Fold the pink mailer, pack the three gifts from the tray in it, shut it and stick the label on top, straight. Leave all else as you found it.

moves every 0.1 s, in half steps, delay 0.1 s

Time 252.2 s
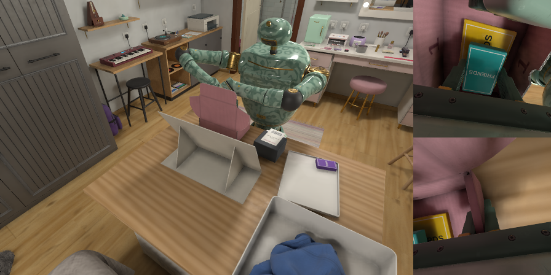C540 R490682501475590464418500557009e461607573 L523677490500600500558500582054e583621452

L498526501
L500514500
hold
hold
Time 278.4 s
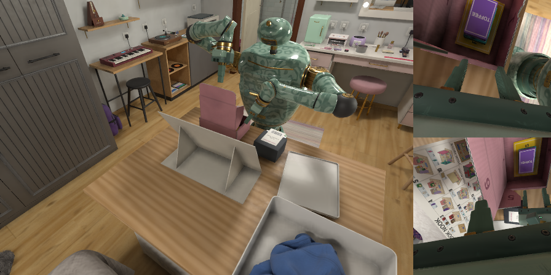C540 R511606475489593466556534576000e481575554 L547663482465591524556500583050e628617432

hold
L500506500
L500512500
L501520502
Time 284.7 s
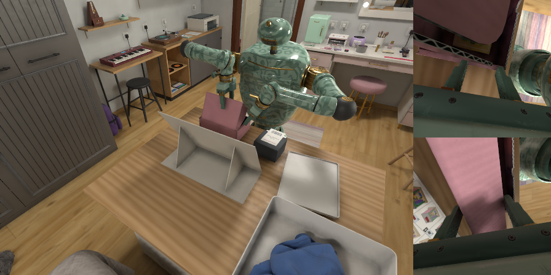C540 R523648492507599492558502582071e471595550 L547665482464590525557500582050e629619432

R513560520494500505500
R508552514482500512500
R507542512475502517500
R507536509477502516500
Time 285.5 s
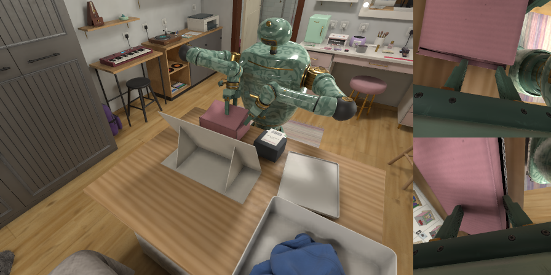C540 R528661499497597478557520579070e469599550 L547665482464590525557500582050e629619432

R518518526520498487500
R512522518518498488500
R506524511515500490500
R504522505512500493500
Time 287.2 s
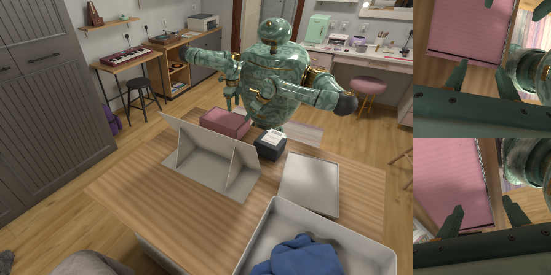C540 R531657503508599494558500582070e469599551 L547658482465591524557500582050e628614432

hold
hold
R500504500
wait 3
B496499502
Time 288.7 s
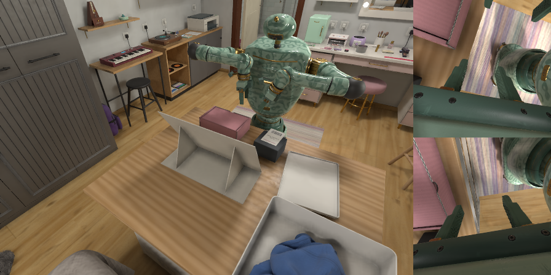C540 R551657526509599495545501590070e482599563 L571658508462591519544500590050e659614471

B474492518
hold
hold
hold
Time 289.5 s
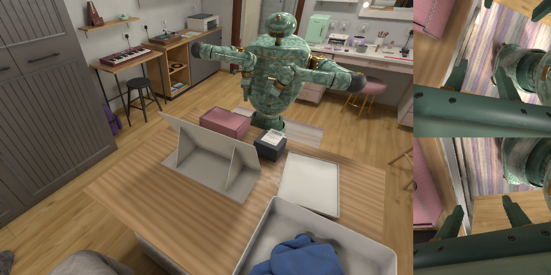C540 R555657531509599495542500591070e485599566 L575658513461591518541500591050e664614479

hold
hold
R469502494495504494500 L508500481490500500500
R435502486493508488480 L516498459480502501500
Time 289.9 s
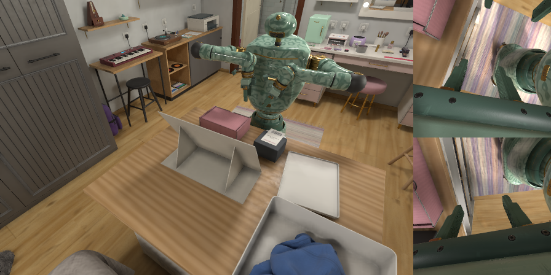C540 R553657530511599494542501591070e483600568 L575658511461591516541502591050e664613479

R408502481492510483500 L521496443470502501500
R398504479492510483500 L524496434466502502492
R392504474492510486500 L528496429461502503500
R390504475492510486500 L528496426461502503500
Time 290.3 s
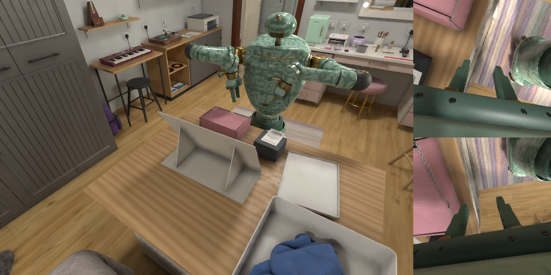C540 R532657525522597487549501587050e473608587 L580657498460592494542524587042e671612480

R390502475492510486500 L527496428463502502500
R390502475490510485500 L528496429463502502500
R392506474490510485500 L528496429463502502500
R398512474492510486500 L527498428460502501500
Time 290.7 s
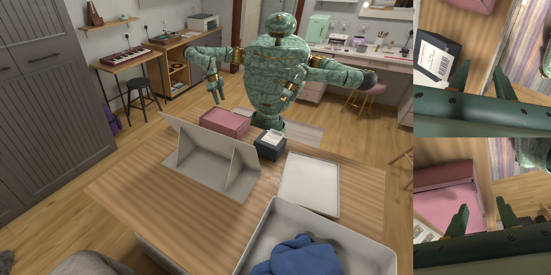C540 R509657520532592479555500584050e469613600 L586655483458586471543547577042e679613482

R431528481494508492500 L521506430461502503500
R468542489 L516514433463502502500
R492540496 L506524449466502502500
R500530500 L498526468470502501500
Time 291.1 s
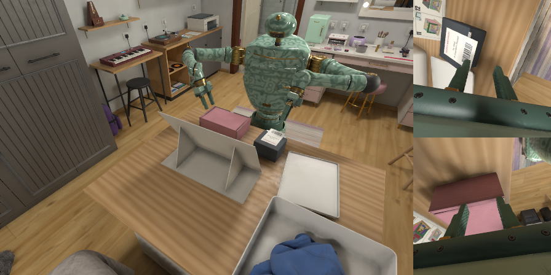C540 R499664517534591475558500582050e469617602 L589658469457575450544566561042e684618483

R501518502 L494518487481502502500
R501512502500500500500 L498508497
hold
hold
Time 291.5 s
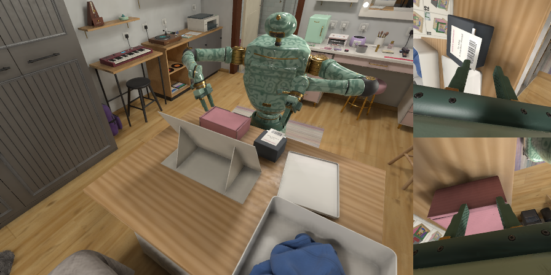C540 R499665517535590475558501582050e469618602 L588660467456570444544571555042e683621483

hold
hold
hold
L498500501
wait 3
L488516484
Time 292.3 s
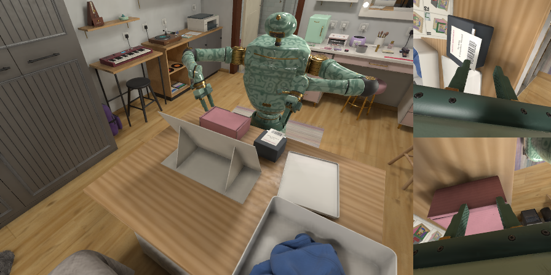C540 R499665517535590475558501582050e469618603 L588660468456570445544571555042e683621483

L473530470500502500500
L468530464
L471518467
L475504469
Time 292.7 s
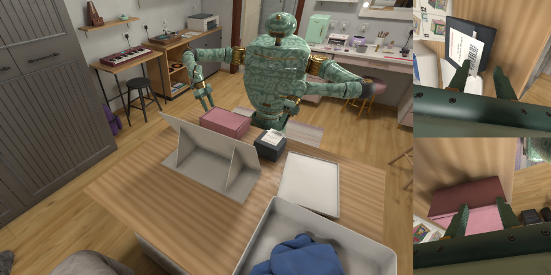C540 R499665517535590475558501582050e469618603 L584664463455571445544571555042e680624482

L478496476
L486486483
L494482492
L499486498
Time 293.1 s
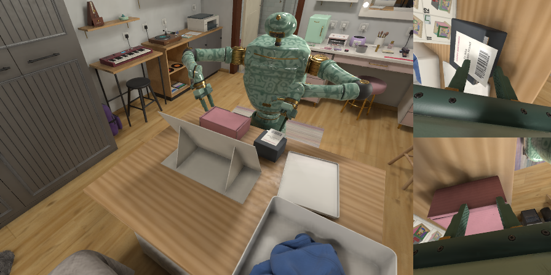C540 R499665517535590475558501582050e469618603 L580662457455571445544571555042e676623481

hold
hold
L500502500499500498460
L498502501499500498460
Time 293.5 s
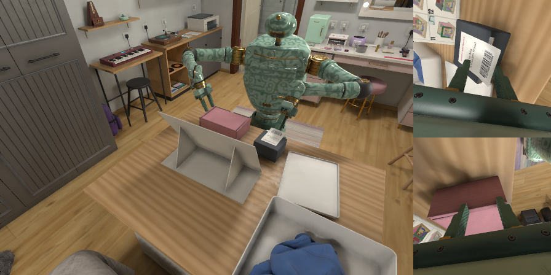C540 R499665517535590475558501582050e469618603 L580661457455571445544571555042e676623481

L498502501500500500466
hold
L500504500
hold
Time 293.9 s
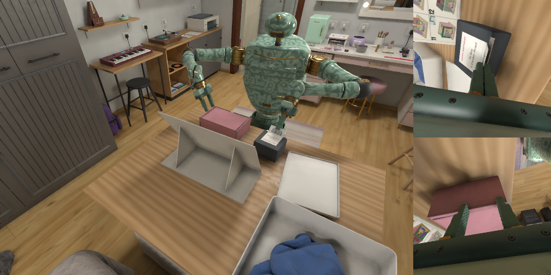C540 R499665517535590475558501582050e469618603 L580661457455570444544571555000e676623481

hold
hold
hold
L499490498
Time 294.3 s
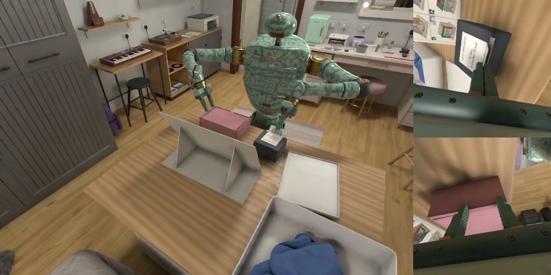C540 R499665517535590475558501582050e469618603 L580660457455570444544571555000e676623481

L496472495
L491446489
L487434487
L484438490
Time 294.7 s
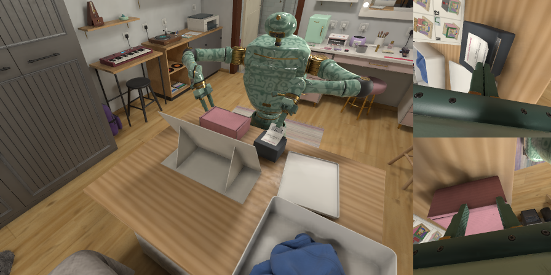C540 R499665517535590475558501582050e469618603 L578653456456571445544571555000e674617480

L482452497500504500500
L471462508500516500500
L459466520500528500500e489482499
L451476529500536500500e483488498
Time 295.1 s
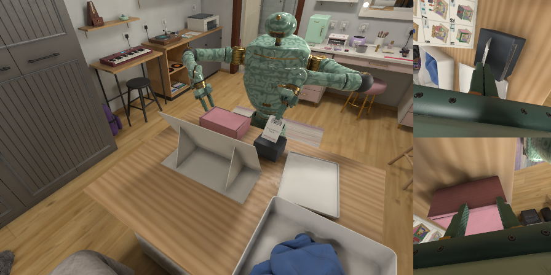C540 R499665517535590475558501582050e469618603 L574642456452571448548571552000e671613480

L447486532498538501500
L445494537500538500500
L445500537500538500500
L445502537501538502500
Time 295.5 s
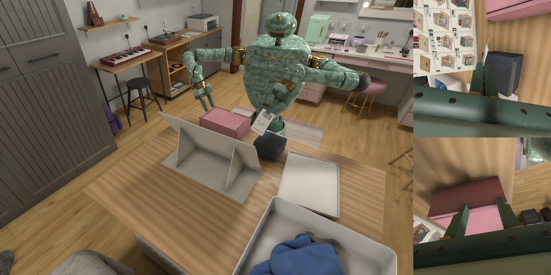C540 R499665517535590475558501582050e469618603 L564639462441571461559571539000e667613479

L446504538501538502500
L446502538500538500500
L446502538500538500500
L446502538501538502500
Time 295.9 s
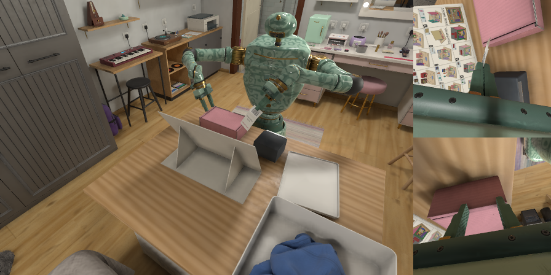C540 R499665517535590475558501582050e469618603 L553639470433571479568570521000e660616479

L446506538501538502500
L446506538498538501500
L446508538498538501500
L446506538500536500500
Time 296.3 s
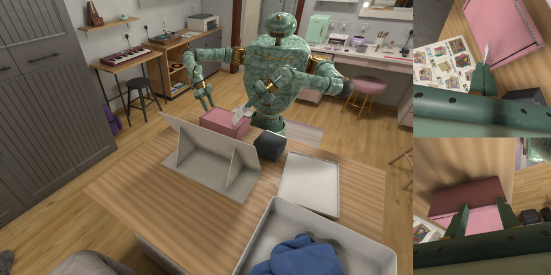C540 R499665517535590475558501582050e469618603 L540640479429571500571571499000e647621479

L446508538500536500500
L446506538498538501500
L448508537501538502500
L448508537500538500500
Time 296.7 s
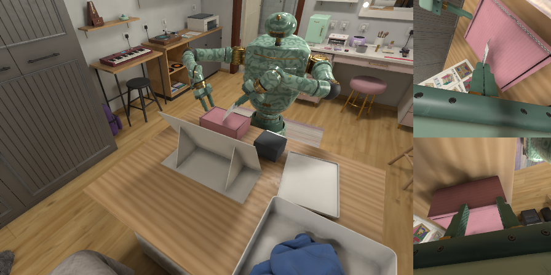C540 R499665517535590475558501582050e469618603 L528641487432571519568571480000e633624482

L446508535500536500500
L448508534498536501500
L458512528498534501500
L484524512500522500500
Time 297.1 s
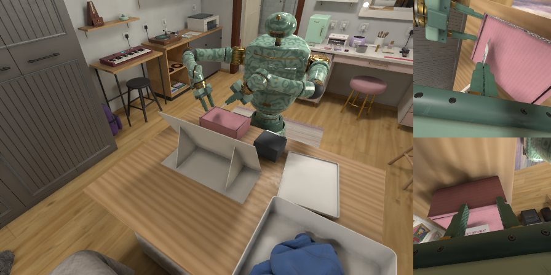C540 R499665517535590475558501582050e469618603 L518642494440571537560571463000e617625489

L511540494500508500500e506514498
L528548480
R501508502 L531548478
R501496502 L529546479
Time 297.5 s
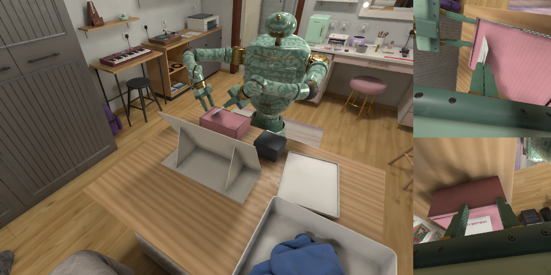C540 R499665517535590475558501582050e469618603 L520650492442571541558571459000e621630487

R503480495501500502480 L528540480
R508464468505500506500e506472457 L523534487
R512464444507500509500e514460428 L517528492
R511478453e512474442 L509518495
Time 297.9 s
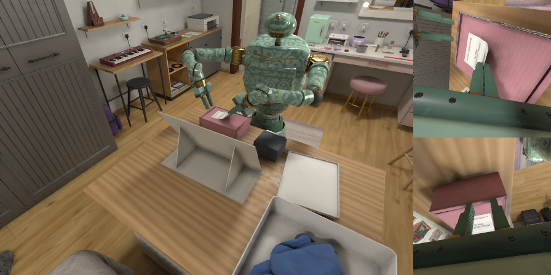C540 R500661513532592477558500582030e470613595 L525658489442571540558571459000e625635486

R503492482501500504500e505490478
Re500500497
hold
hold
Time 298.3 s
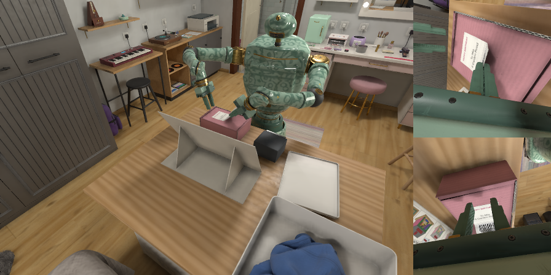C540 R501658509530593478558500582030e471612592 L526659488442571540558571459000e626635486

hold
R501502502
hold
L503502500
R501502502
hold
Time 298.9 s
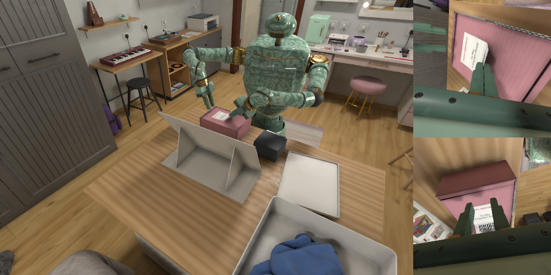C540 R501659509530593478558500582030e471612592 L526659488442571540558571459000e626635486

hold
R525508477505500506500
R546514455509500511500
R552524453
R539528469
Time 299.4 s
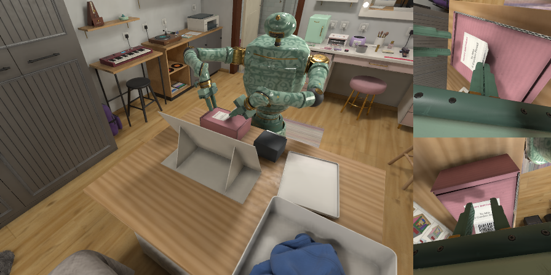C540 R507660503526595482558500582030e474611581 L526659488442571540558571459000e626635486

R521530488
R507526497 L500500503500500500512
R503516500 L503500500
L506496495
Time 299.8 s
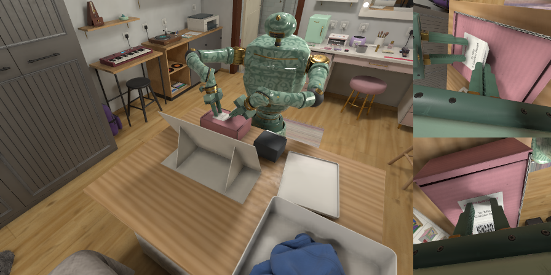C540 R511664500525595481558501582030e474613579 L526659488442571540558570459012e626635486

L514486489
L523472481500500500518
R500514503503500500500 L542452469
R500512503 L554442462
